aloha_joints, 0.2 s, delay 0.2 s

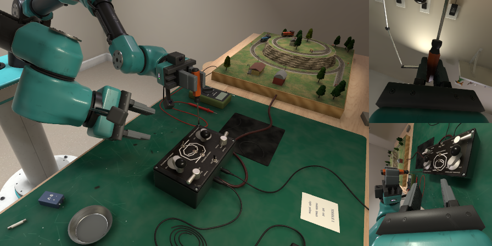R joints -1 63 37 37 47 156, 926 -160 149, 56 66 -50, 25 -71 -66, 44. L joints -16 67 58 -5 -32 -16, 964 5 190, 95 -32 6, 31 95 2, 17. Camera 1196 -489 465, -37 71 -60, 87 49 4
[-0.276, 1.170, 1.013, -0.088, -0.563, -0.283, 0.18, -0.019, 1.107, 0.640, 0.645, 0.824, 2.727, 0.47]

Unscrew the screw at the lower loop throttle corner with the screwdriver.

[-0.339, 1.233, 0.808, 0.651, -0.650, -0.859, 0.00, -0.018, 1.107, 0.641, 0.648, 0.823, 2.724, 0.47]
